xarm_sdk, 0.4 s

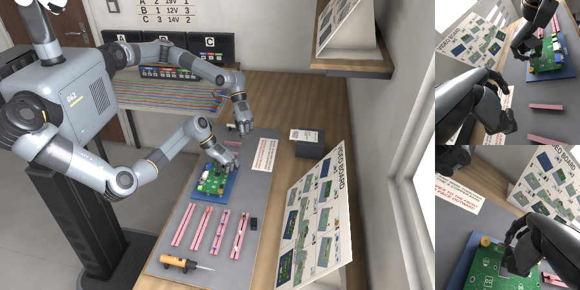R 514 137 854, 0 0 -100, 96 -27 0, 0, tips 17 37 107, 25 56 109, 6 45 64, -13 42 57. L 537 312 913, 0 0 -100, -55 83 0, 16, tips 17 -23 108, 26 -69 109, 6 -44 75, -13 -40 66. Base. Camera 752 -691 1653, -24 75 -61, 96 26 -6
right.set_servo_cartesian([514.4, 137.2, 853.8, -180.0, 0.1, 74.2])
right.set_gripper_position(0)
right.move_thumb(17.3, 36.8, 107.2)
right.move_index(24.7, 55.7, 108.6)
right.move_middle(5.6, 45.0, 63.6)
right.move_ring(-13.5, 42.1, 57.1)
left.set_servo_cartesian([536.9, 312.1, 913.3, -179.8, -0.2, -146.3])
left.set_gripper_position(145)
left.move_thumb(17.2, -23.3, 107.7)
left.move_index(25.9, -68.6, 109.4)
left.move_middle(5.6, -43.8, 74.8)
left.move_ring(-13.1, -40.2, 66.3)
base.move(0.0, 0.0, 0.0)

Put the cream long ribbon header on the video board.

right.set_servo_cartesian([512.8, 137.7, 849.7, -181.8, 0.4, 73.7])
right.move_thumb(18.3, 42.4, 104.6)
right.move_index(24.7, 50.1, 105.5)
right.move_middle(5.6, 45.1, 63.5)
right.move_ring(-13.3, 41.7, 57.3)
left.set_gripper_position(142)
left.move_thumb(17.2, -24.0, 107.2)
left.move_index(26.3, -68.9, 109.3)
left.move_middle(5.6, -43.9, 74.1)
left.move_ring(-13.3, -39.9, 66.2)
